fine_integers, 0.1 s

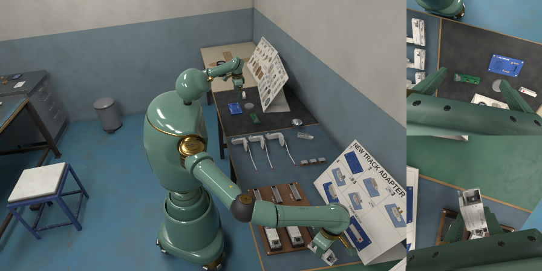R 514 -583 106, -2 -1 -100, -85 -53 2, 39. L 422 438 214, 0 0 -100, 0 100 0, 110. Base. Camera 117 -1010 1055, 3 79 -62, 99 -11 -10
51442,-58320,10587,27288,-15208,-146,3916,42185,43844,21388,-21,-31406,72,11000,0,0,0

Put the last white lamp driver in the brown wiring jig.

51956,-56879,11433,29329,-10462,-89,1997,42180,43878,21378,-21,-31408,80,11000,3,0,1
